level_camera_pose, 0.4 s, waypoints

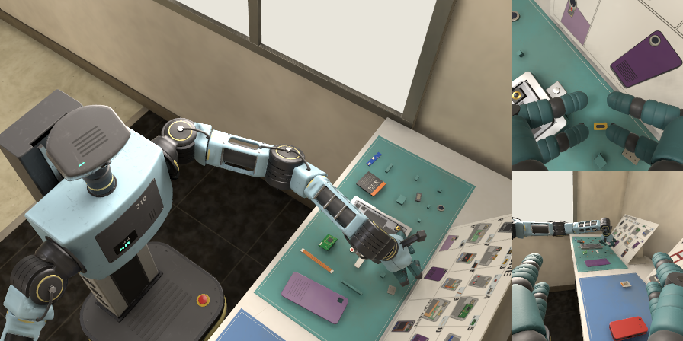R -305 1002 211, 79 7 61, 61 -10 -78, 112, tips 19 -66 131, 19 66 131, -19 66 131, -19 -66 131. L 350 1247 583, 58 81 13, 22 0 -98, 16, tips 19 16 110, 19 -16 109, -19 -16 109, -19 16 109. Base. Camera 1290, -2 82 57, 100 3 0
R424750303579507561561490422112t500500500i500500500m500500500r500500500 L588812396558581513522500402016t500500500i500500500m500500500r500500500 B500500500

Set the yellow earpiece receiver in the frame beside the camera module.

L587820395557581514524500403016
